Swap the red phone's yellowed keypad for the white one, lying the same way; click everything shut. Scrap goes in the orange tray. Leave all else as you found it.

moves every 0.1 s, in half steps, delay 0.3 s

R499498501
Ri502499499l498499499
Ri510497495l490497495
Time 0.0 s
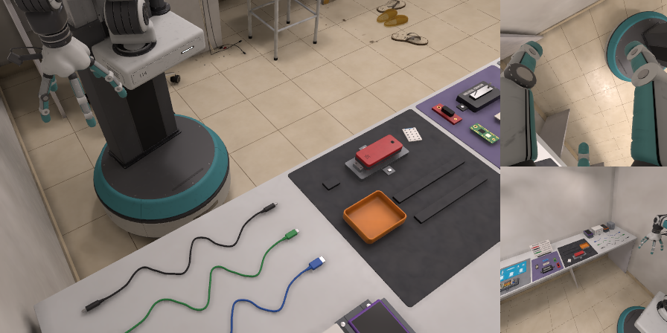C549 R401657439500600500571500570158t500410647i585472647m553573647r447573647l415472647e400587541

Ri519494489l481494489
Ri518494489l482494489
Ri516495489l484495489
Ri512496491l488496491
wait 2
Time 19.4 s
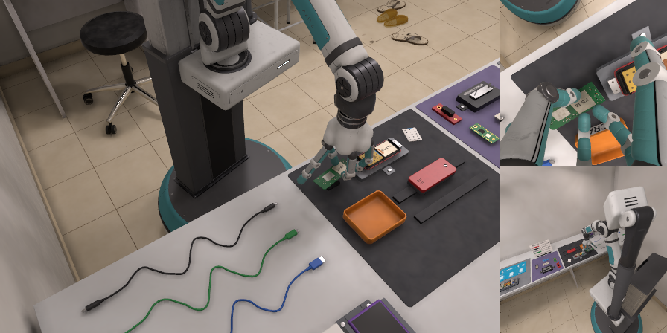C549 R549691411501600501565500424026t500480646i592471644m511518646r488518646l399468640e498581486

hold
R499506499
R500514497497498500500
R500516497
R499514499
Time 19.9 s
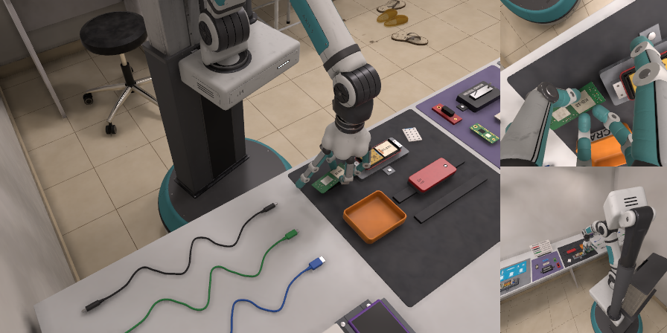C549 R548693411501600501565500424026t500480646i592471644m511518646r488518646l399468640e499582486

R497510500
R499506501i499500500l501500500
R499504501t500506496i504498497m498495497r502495497l498499498
Rt500497500i513495492m503501500r497502500l494498495
Rt500490501i517494489m506506501r494506501l490496492
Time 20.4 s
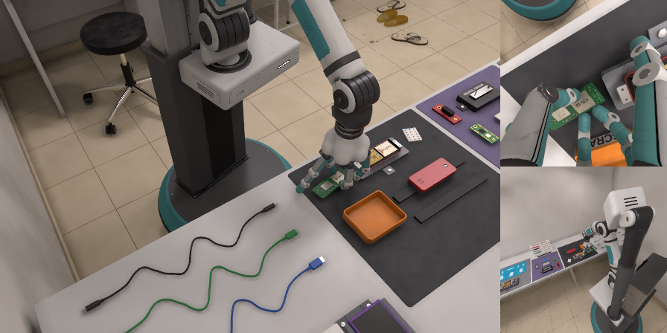C549 R548697411501600500566499425026t500480646i591471644m511518646r488518646l399468640e500582484

Rt500489502m507507502r493507502l490496491
Rt500488502i511497491m505506501r495506501l492497493
hold
Rt500499500r500501500
Rt500502500
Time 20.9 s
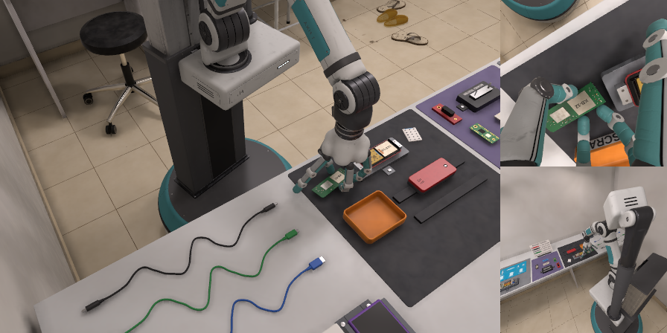C549 R548698411500600500566500425042t500471646i607465634m517523647r483523646l391464632e500583484

hold
hold
hold
R497486500
R499470501
R503450503
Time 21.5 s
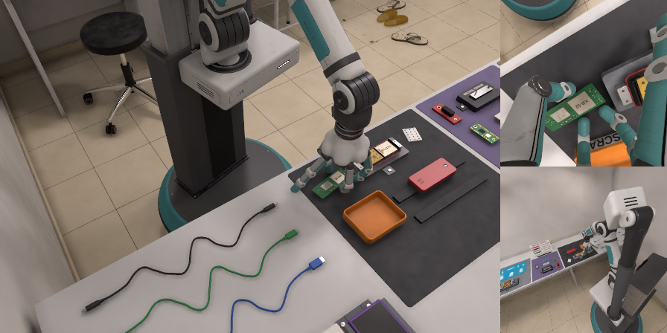C549 R548698411501600500566500425046t500469646i613464629m518525647r482525646l387463629e500583484

R511438509
R537448523500508500500
R562468537500514500500
R575488544501516501500
R570496543503516500500
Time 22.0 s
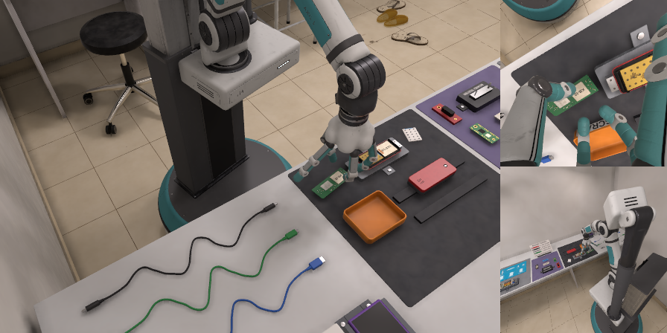C549 R550687412501600500565499424046t500469646i613464629m518525647r482525646l387463629e498581487

R554500531501512499500
R532498521
R513498510500502500500
R503498503
hold
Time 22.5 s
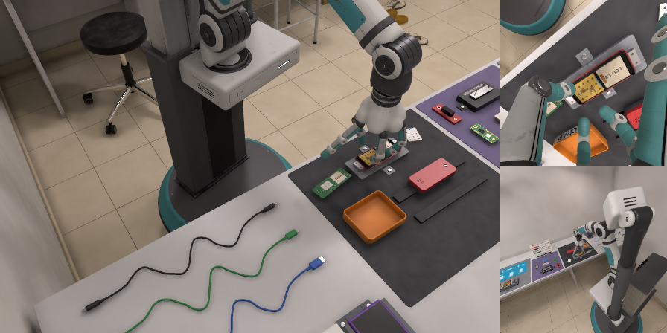C549 R568685421500600500555500416046t500469646i613464629m518525647r482525646l387463629e503581490

hold
R497512500500500497500
R497526500500502497500
R497532500
R497530500
R497520500
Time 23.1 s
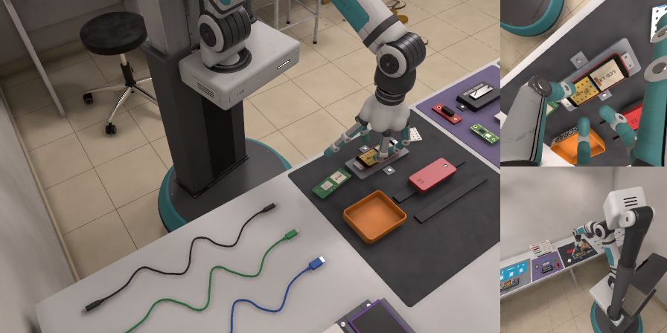C549 R569686422500600500555500416046t500469646i613464629m518525647r482525646l387463629e504582490

R497510500
hold
hold
Rt500501500m499499500r501499500
Rt500505500m497496500r502496500
